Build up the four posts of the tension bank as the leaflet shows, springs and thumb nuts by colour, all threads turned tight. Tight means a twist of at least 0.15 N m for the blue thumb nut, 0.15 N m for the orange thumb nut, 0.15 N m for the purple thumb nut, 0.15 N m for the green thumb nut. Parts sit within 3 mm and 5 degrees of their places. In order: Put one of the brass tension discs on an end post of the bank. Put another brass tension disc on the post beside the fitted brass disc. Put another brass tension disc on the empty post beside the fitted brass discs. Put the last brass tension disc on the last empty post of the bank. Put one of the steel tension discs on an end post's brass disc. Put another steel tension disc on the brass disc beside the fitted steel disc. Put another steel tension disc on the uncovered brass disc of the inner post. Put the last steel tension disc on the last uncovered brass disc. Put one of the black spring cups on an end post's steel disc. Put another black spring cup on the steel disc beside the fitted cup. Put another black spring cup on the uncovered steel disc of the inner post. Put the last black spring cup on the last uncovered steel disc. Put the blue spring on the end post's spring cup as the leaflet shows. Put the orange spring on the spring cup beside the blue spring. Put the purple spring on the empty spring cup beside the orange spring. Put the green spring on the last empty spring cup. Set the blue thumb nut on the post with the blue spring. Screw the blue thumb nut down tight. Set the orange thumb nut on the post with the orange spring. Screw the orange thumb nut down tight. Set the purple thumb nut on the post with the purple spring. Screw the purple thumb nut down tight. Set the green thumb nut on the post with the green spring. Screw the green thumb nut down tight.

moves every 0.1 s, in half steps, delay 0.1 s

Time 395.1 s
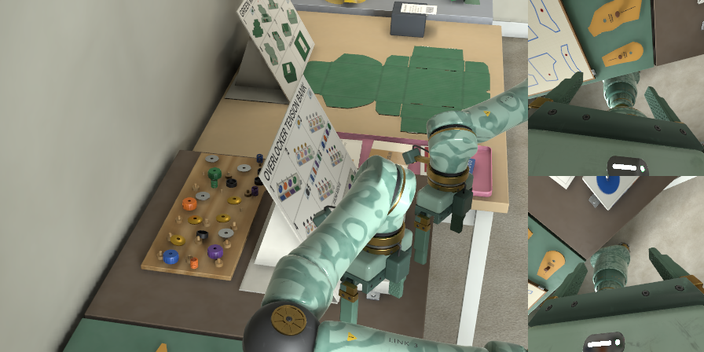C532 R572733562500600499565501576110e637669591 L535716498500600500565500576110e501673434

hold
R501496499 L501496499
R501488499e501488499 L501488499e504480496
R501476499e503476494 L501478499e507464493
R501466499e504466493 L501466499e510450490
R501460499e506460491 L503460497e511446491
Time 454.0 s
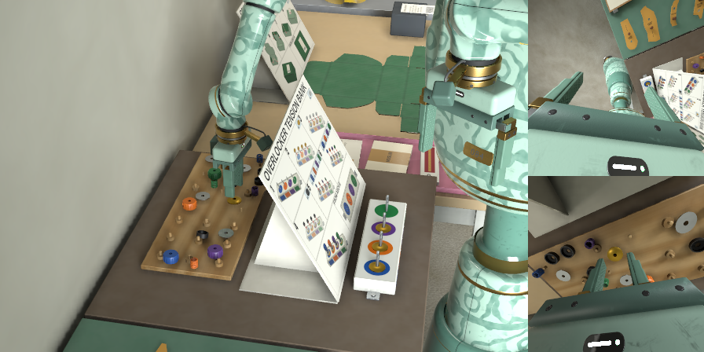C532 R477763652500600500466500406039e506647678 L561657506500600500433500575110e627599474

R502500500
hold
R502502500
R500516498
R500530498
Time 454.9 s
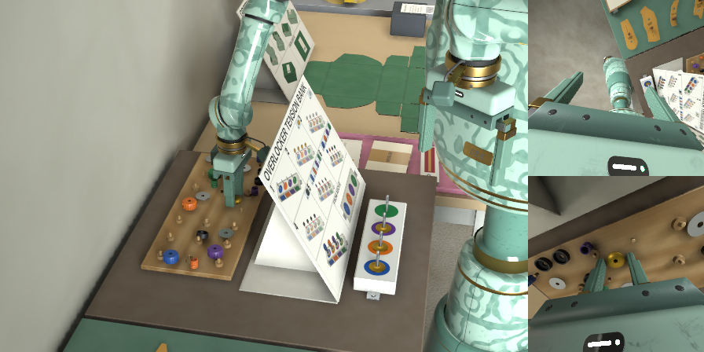C532 R478769651500600500466500406039e505651674 L561658506500600500433500575110e627599474

hold
hold
R500500500500500500483
hold
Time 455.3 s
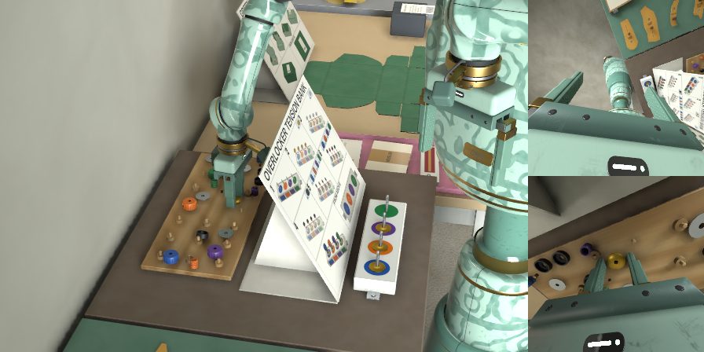C532 R478769651500600500466500406038e505651674 L561657505500600500433500575110e627599474

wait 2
R500496500
R500476500
R498456494
R494446468
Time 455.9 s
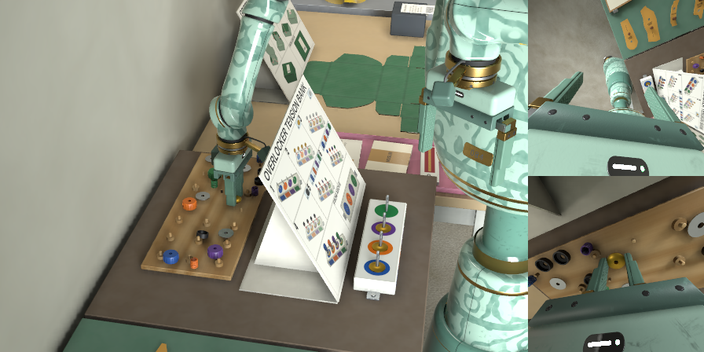C532 R478767651500600500466500406030e505650675 L561658505500600500433500575110e627599474

R490446437
R484454403500502500500
R481464379
R480472367500502500500
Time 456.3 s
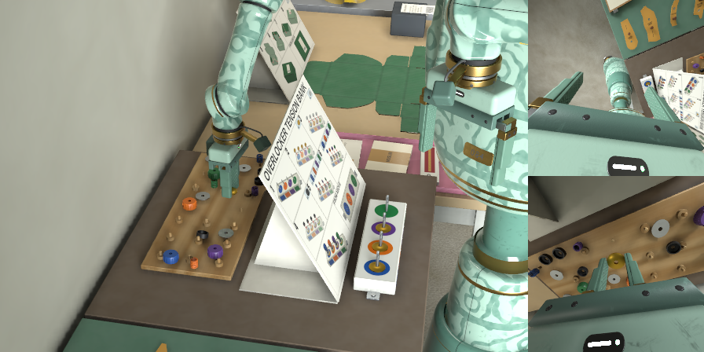C532 R475757640500600500466500406030e503645675 L561657506500600499433500575110e627599474

R482476365500502500500
R482480367500504502500
R484482365e476518404
R486484365500504502500e480516397
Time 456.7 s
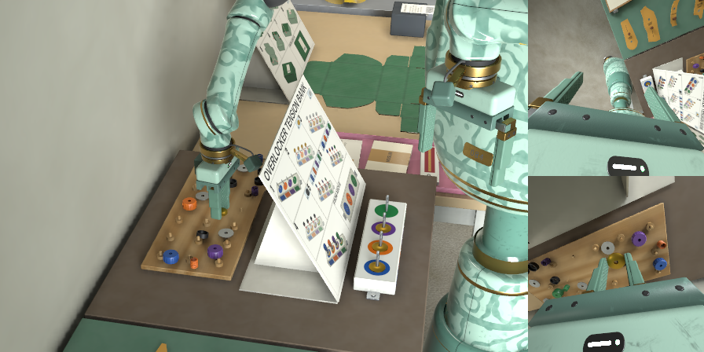C532 R472751612500600500464500407030e498650660 L561657506500600499433500575110e627599474

R490484363e487516391
R494484363500504500500e495516385
R498480364
R510476366498504502500
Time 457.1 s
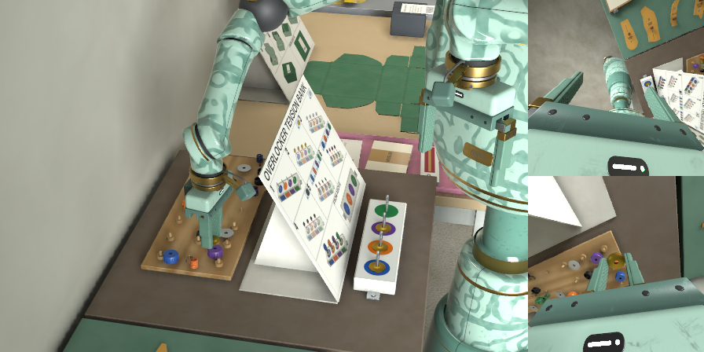C532 R469748583500600500462501408030e495654637 L561658505500600499433500575110e627599474

R524472371498504502500
R547462389500504502500
R572454410500504502500
R595446446500504502500e493466482
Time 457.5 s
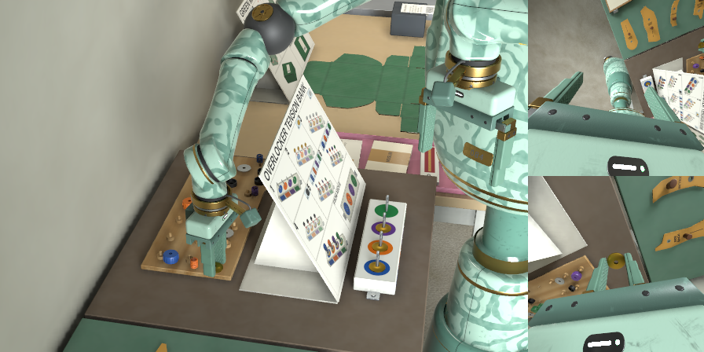C532 R476741554500600500459500409030e498653614 L561658505500600500433500575110e627599474

R611442479500504500500e484458507
R619440513500504498500e478458527
R620446537500504498500e480464535
R614462561500504498500e483474543
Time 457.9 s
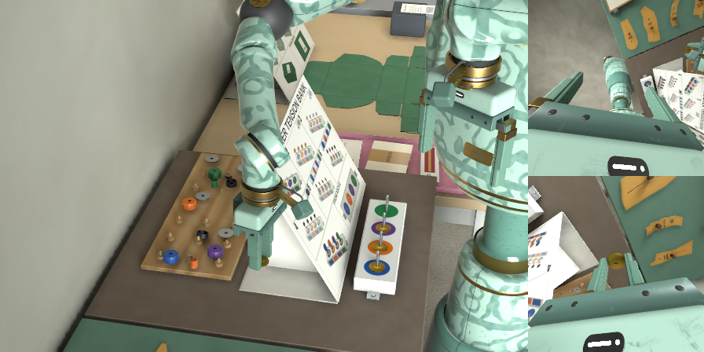C532 R499729551499600499456499410030e494645618 L561658505500600500433500575110e627599474

R607480583500504496500e487484551
R598498598500504496500e490498558
R590510608502504498500
R583524615502504498500
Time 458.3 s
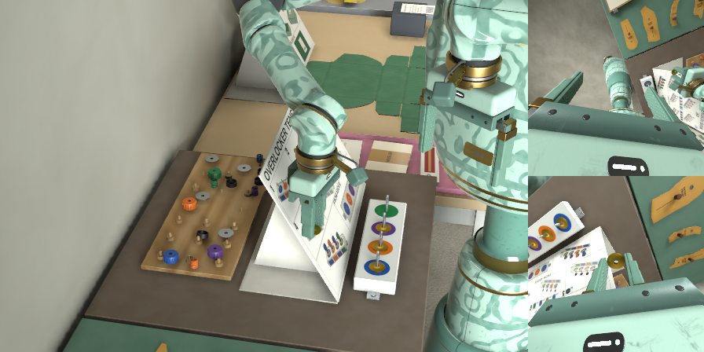C532 R518725565499600499454498411030e492643626 L561658505500600500433500575110e627599474

R577530617502504498500
R573534617500504498500
R569536614500504498500
R567540614
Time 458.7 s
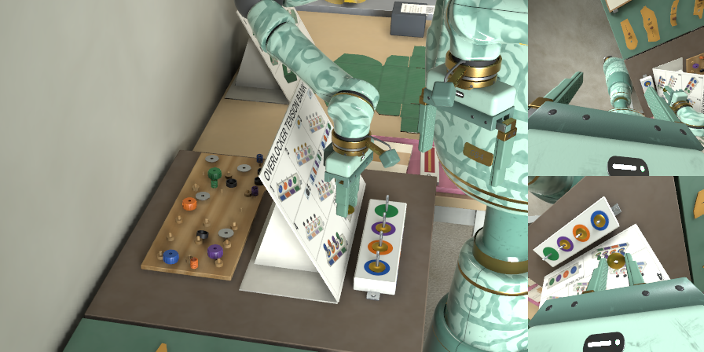C532 R535731588499600499451499413030e493648640 L561657505500600500433500575110e627599474

R567542614502504500500
R563546614
R561548612500502498500
R558550606500502498500e545530579
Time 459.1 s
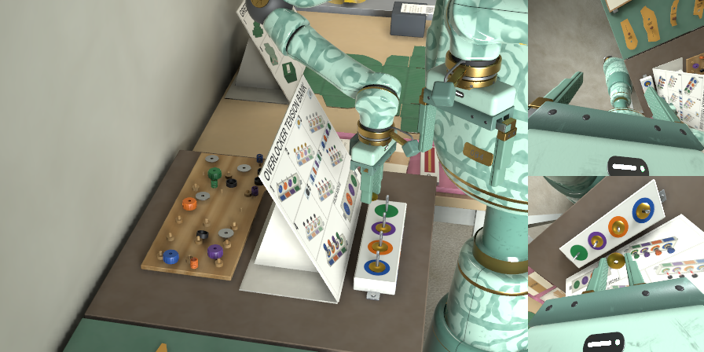C532 R550742615500600500449500414030e501658659 L561657505500600500433500575110e627599474

R550548595500502500500e546526573
R536542568e537520552
R522534541e524514528
R509518517
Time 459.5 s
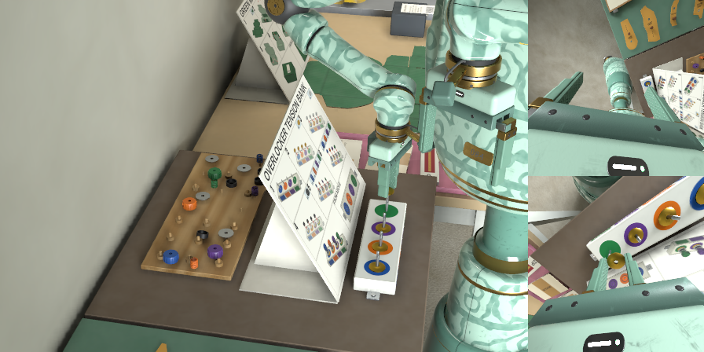C532 R558751631500600500448500415030e507662670 L561657506500600500433500575110e627599474

R504506504
R500500500
hold
hold
R498500502
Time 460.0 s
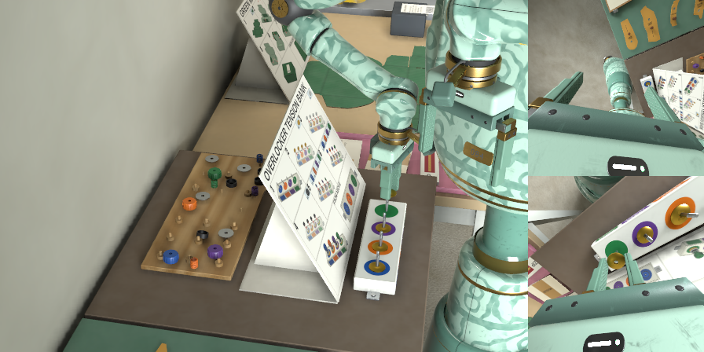C532 R560753634500600500448500415030e509663671 L561657506500600500433500575110e627599474

R496500502
R498504502
R500508502
R502510500
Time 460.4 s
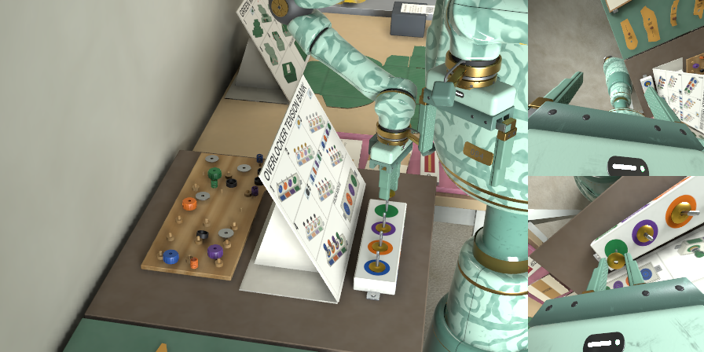C532 R559754634500600500448500415030e509662671 L561657505500600500433500575110e627599474

R500510500
R500510500
R500510500
R500510500
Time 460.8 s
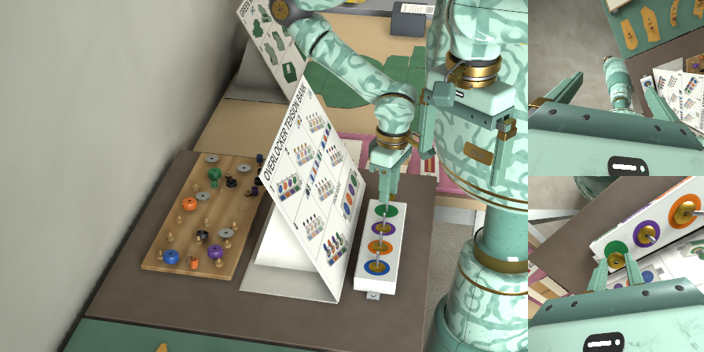C532 R559756634500600500448500415030e509663670 L561657505500600500433500575110e627599474

R502510500
R502510500
R500510500
R500510500
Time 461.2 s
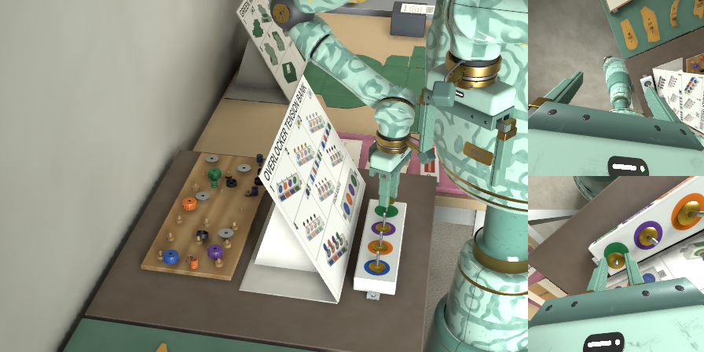C532 R559758634500600500448500415030e509665670 L561657505500600500433500575110e627599474

R500510500
R500510500
R500510500
R502510500
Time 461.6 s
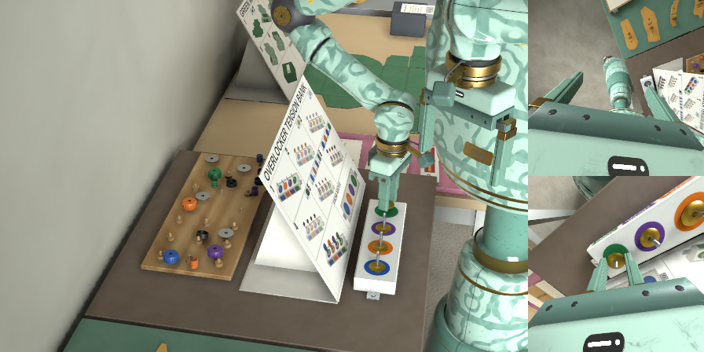C532 R559761634500600500448500415030e510666669 L561657505500600500433500575110e627599474

R500510500
R500510500
R500510500
R502510500
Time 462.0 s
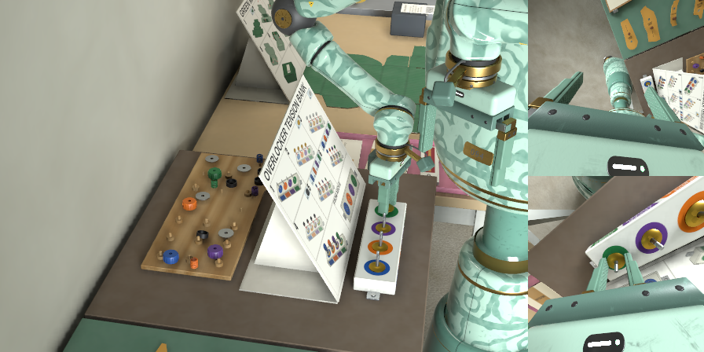C532 R559763634500600500448500415030e510667668 L561657505500600500433500575110e627599474

R500508502
R500504502
hold
hold
R500502500500500500510
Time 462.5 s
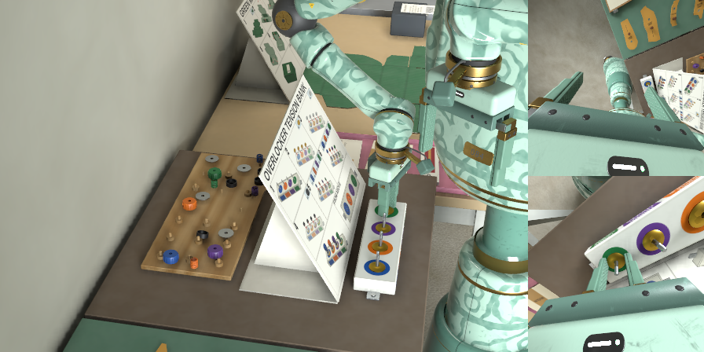C532 R559764634500600500448500415030e510668668 L561657505500600500433500575110e627599474

R500502500500500500508
hold
hold
R502490500
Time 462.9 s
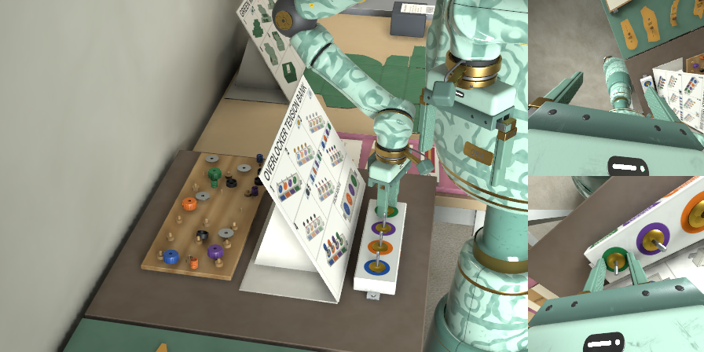C532 R559764634500600500448500415038e510668668 L561657506500600500433500575110e627599474

R502468500
R496448492
R489438479500498500500
R479434453500496500500e477474489
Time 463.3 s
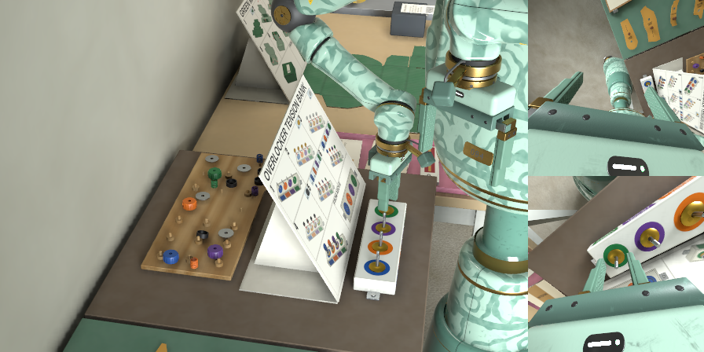C532 R559759633500600500448500415038e510665670 L561657506500600500433500575110e627599474

R465436424500494500500e468480464
R454440403500492500500e465484446
R448442395500488500500e462480436
R446446393500488500500
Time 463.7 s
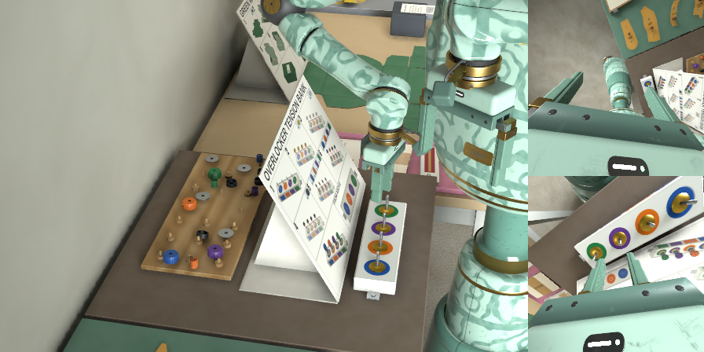C532 R552745620500600500451500413038e504660664 L561658506500600499433500575110e627599474

R445450390500488502500
R443454390500486502500
R439458390500486500500
R436462392500486500500
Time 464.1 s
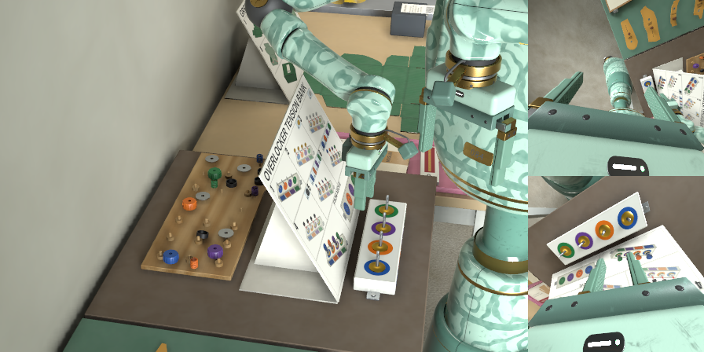C532 R539734594500600500461500408038e495654645 L561657506500600499433500575110e627599474

R432466394500484500500
R428474395500484500500
R422482395500484500500
R418490401500484502500
